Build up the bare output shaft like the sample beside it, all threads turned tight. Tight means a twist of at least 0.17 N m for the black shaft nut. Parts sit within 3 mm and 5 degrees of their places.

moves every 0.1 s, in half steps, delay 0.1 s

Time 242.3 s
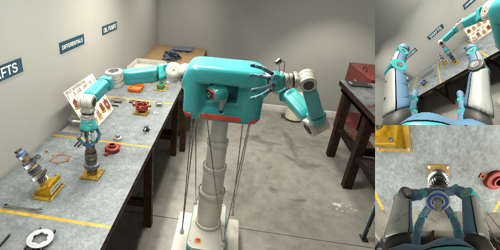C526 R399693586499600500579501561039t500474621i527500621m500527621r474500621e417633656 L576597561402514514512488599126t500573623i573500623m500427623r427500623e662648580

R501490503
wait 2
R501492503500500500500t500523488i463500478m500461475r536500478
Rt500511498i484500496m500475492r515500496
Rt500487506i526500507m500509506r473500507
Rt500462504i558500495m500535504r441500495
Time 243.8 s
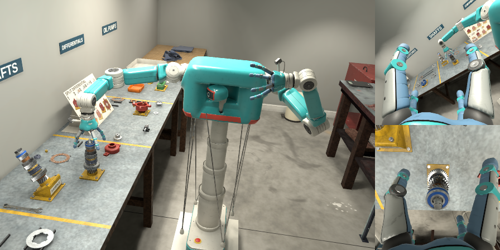C526 R399692586500600500579500561126t500428623i595500609m500573623r406500611e417632656 L576597561402514514512488599126t500573623i573500623m500427623r427500623e662648580

R502442501t500512500
R515436500497508503500t500510499m500489499
R529444499495516507500t500507500m500489500
R542464498494524508500t500505500m500489500
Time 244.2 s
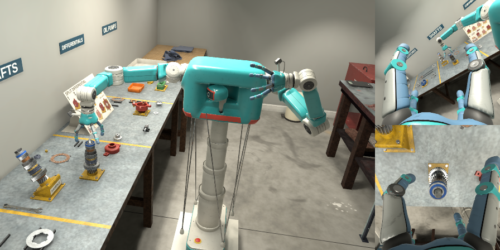C526 R400683586499600499580502559107t500440623i597500608m500560623r403500608e416628657 L576597561402514514512488599126t500573623i573500623m500427623r427500623e662648580

R549480496493528512500t500505500m500488500
R551490497493530512500t500506500m500488500
R550492494491532511500t500507500m500495500
R548498494490532513500t500508500m500495500
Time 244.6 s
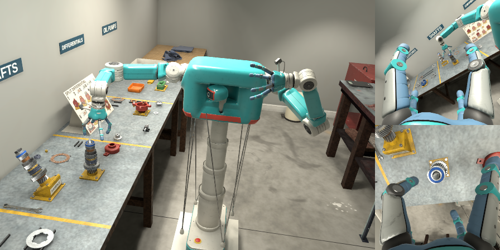C526 R410678585490599495590511542087t500447623i597500608m500547623r403500608e416625660 L576597561402514514512488599126t500573623i573500623m500427623r427500623e662648580

R547506496491530511500t500508500m500497499
R545514497493532508500t500502500m500499500
R543522496493534506500t500505500i499500501m500485498r501500501
R539530494494534504500t500502500i499500500m500499500r501500500
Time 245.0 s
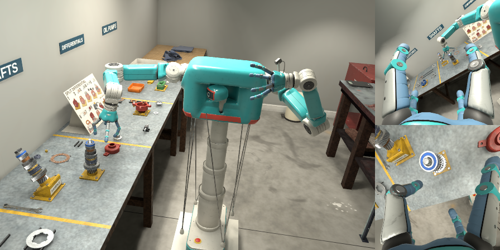C526 R419679583481598492595521522075t500455623i597500608m500543623r403500608e416627659 L576597561402514514512488599126t500573623i573500623m500427623r427500623e662648580

R536538495495534502500t500508499i499500501m500489498r501500501
R536542497497534503500t500518496i497500503m500480493r503500503
R534544497494534504500t500500499i502500498m500505500r498500498
R534544497494534504500i502500498r498500498
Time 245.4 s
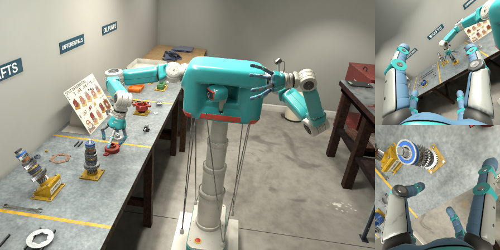C526 R428688582475597494597525493055t500463622i594500610m500531621r406500610e417634654 L576597561402514514512488599126t500573623i573500623m500427623r427500623e662648580

R535546499494534504500
R534544497494534504500t500496500
R534544497495534502500
R529538497495528502500
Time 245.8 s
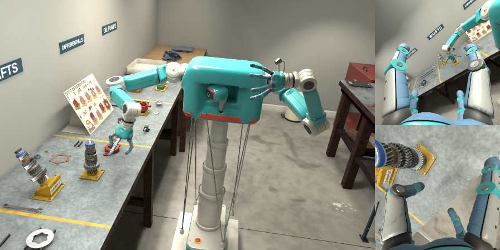C526 R436698581471596497591527467069t500458622i596500609m500540622r404500609e420643649 L576597561402514514512488599126t500573623i573500623m500427623r427500623e662648580

R522530498497522503500
R513516501497514501500
hold
hold
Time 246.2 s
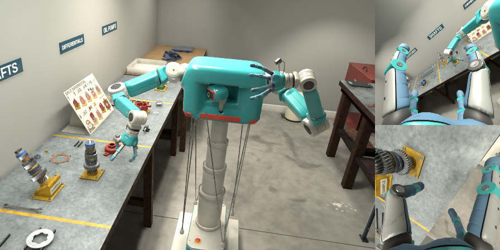C526 R441705581469595499583527451070t500458622i596500609m500541622r404500609e423650645 L576597561402514514512488599126t500573623i573500623m500427623r427500623e662648580

B499500500
B497500500
B493500500
B487500500
